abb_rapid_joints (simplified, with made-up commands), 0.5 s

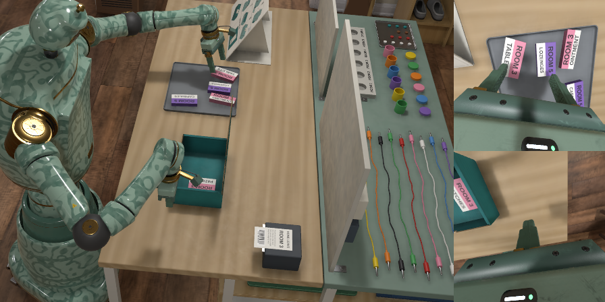R joints 73 48 -63 115 124 -130 109, 449 -222 150, 1 0 -100, -1 -100 0, 0. L joints 44 59 -19 72 100 -103 6, 531 541 96, 25 -11 -96, -34 -94 1, 85. Torso joints 288. Base. Camera 611 -1272 1476, 0 70 -72, 100 7 6
T_ROB_R: MoveAbsJ [73.0,48.1,-62.7,115.5,123.7,-130.0,109.2], v10, fine, tool0;
T_ROB_R: g_MoveTo 0.0;
T_ROB_L: MoveAbsJ [43.8,59.5,-19.0,71.9,99.8,-102.7,6.2], v10, fine, tool0;
T_ROB_L: g_MoveTo 85.0;
Set_torso [288.1];
Set_base [0.0,0.0,0.0];

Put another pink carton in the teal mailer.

T_ROB_R: MoveAbsJ [73.1,48.0,-62.8,115.4,123.7,-130.1,109.2], v10, fine, tool0;
T_ROB_L: MoveAbsJ [48.0,57.9,-17.2,58.9,97.5,-100.7,-7.9], v150, fine, tool0;
Set_base [-0.2,0.0,0.0];
